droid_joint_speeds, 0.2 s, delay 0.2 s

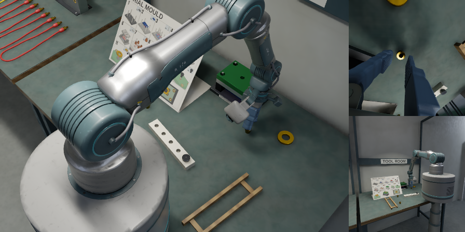R joints 3 74 79 -6 37 -103, 588 -46 52, -20 -5 -98, -95 -25 20, 34. Torso joints 438. Base. Camera -178 -449 1156, 43 44 -79, 71 -70 0

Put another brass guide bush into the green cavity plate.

[0.01, 0.11, -0.09, -0.01, -0.02, 0.00, 0.62, 0.000, 0.000, 0.000, 0.00]
